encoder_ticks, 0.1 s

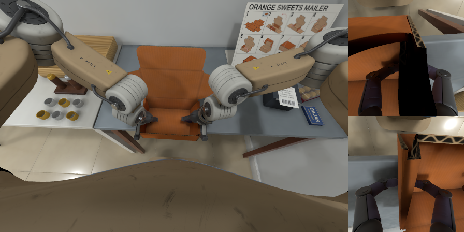R joints 85 10 -106 117 -72 -29 105, 319 -75 818, 24 15 -96, -1 99 16, 23, tips 0 -22 129, 0 17 129. L joints 93 5 -123 121 -70 -32 114, 327 140 803, 33 1 -94, 1 100 2, 4, tips 0 13 129, 0 -8 130. Torso joints 488. Base. Head 3 63. Camera 85 2 1337, 45 2 -89, 4 -100 0
3013,2162,845,3377,1224,1716,3239,23,0,-22,129,0,17,129,3107,2105,652,3422,1254,1681,3349,4,0,13,129,0,-8,130,488,0,0,2048,2077,2767

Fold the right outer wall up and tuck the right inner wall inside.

3018,2148,838,3375,1218,1714,3256,8,0,-12,125,0,4,123,3104,2108,648,3424,1258,1670,3347,0,0,2,123,0,6,120,488,0,0,2048,2076,2767
